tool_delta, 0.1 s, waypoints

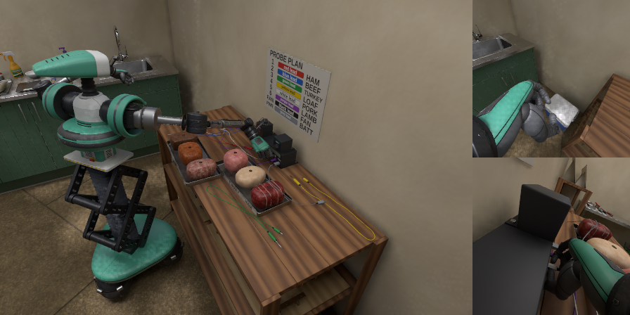R 175 883 1246, 37 93 -6, 37 -21 -91, 7, tips 16 31 105, 18 61 107, 6 46 62, -10 43 56, -22 42 51. L -681 662 1781, 58 81 -7, -6 -4 -100, 11, tips 17 -28 106, 17 -66 108, 6 -44 74, -10 -40 66, -21 -39 60. Base. Camera 905, 0 57 82, 100 0 0

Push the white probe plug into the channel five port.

R493501497500500500501t500501500i500500500m500499500r500500500l500500500 L500500500500500500501t499500500i500501500m499500500r500500500l500499500 B500500500
